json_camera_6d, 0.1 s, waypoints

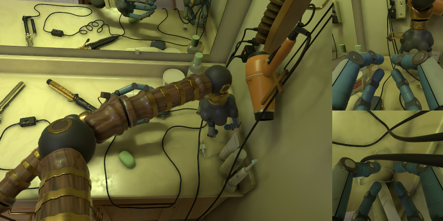R 200 50 897, 20 48 85, 87 30 -38, 45, tips 0 -33 178, 32 0 178, 0 32 178, -33 0 178. L -45 -41 820, 93 -33 15, 23 22 -95, 28, tips 0 24 179, 24 0 179, 0 -24 179, -24 0 179. Base. Camera 852, 10 -56 -82
{"right": {"position": [0.200, 0.050, 0.897], "rotation": [0.443, -0.822, 0.359, 0.873, 0.304, -0.381], "gripper": 0.045, "thumb": [0.000, -0.033, 0.178], "index": [0.032, 0.000, 0.178], "middle": [0.000, 0.032, 0.178], "ring": [-0.033, 0.000, 0.178]}, "left": {"position": [-0.045, -0.041, 0.820], "rotation": [-0.285, -0.916, -0.283, 0.230, 0.222, -0.948], "gripper": 0.028, "thumb": [0.000, 0.024, 0.179], "index": [0.024, 0.000, 0.179], "middle": [0.000, -0.024, 0.179], "ring": [-0.024, 0.000, 0.179]}, "base": [0.000, 0.000, 0.000]}

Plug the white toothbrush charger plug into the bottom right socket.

{"right": {"position": [0.173, 0.070, 0.911], "rotation": [0.449, -0.800, 0.399, 0.888, 0.347, -0.303], "gripper": 0.046, "thumb": [0.000, -0.033, 0.179], "index": [0.033, 0.000, 0.178], "middle": [0.000, 0.033, 0.178], "ring": [-0.033, 0.000, 0.179]}, "left": {"position": [-0.045, -0.041, 0.819], "rotation": [-0.285, -0.916, -0.283, 0.229, 0.222, -0.948], "gripper": 0.028, "thumb": [0.000, 0.024, 0.179], "index": [0.024, 0.000, 0.179], "middle": [0.000, -0.025, 0.179], "ring": [-0.024, 0.000, 0.179]}, "base": [0.000, 0.000, -0.001]}
